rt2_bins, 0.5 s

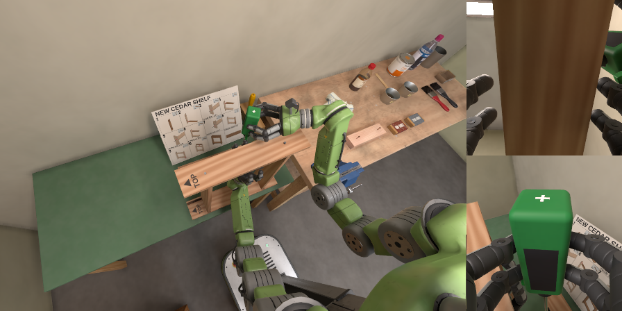R 566 -7 468, 48 81 -34, 86 -51 0, 35, tips 19 -25 146, 18 26 145, -18 25 145, -18 -26 146. L 477 44 405, 0 0 100, 100 -6 0, 100, tips 19 58 147, 18 -58 147, -18 -58 146, -18 58 147. Base. Camera 273 283 1035, 34 -29 -90, -45 -88 11

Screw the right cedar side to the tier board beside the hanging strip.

0 121 134 127 128 128 128 216 128 128 128 128 128 128 127 128 127 128 128 128 128 128 128 128 128 128 53 128 128 128 128 128 128 128 128 128 128 128 128 128 128 128
